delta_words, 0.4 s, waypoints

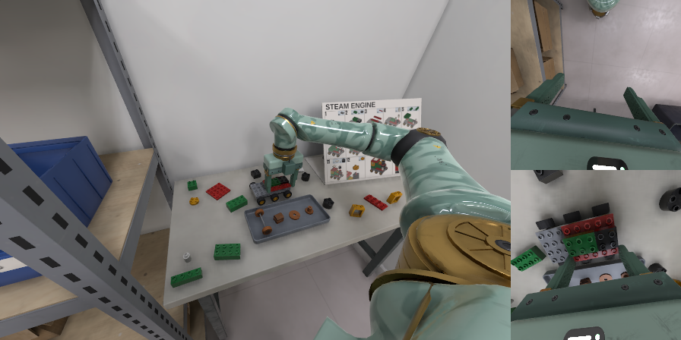R 85 378 432, 1 100 -1, 94 0 34, 79. L -401 277 -334, 1 100 0, 20 0 -98, 110. Base. Head -42 36. Camera 429, 0 59 81, 100 0 0

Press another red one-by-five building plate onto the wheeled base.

R down 8 close 10 L up 1 away 1 cw 1 B500500500 E500500
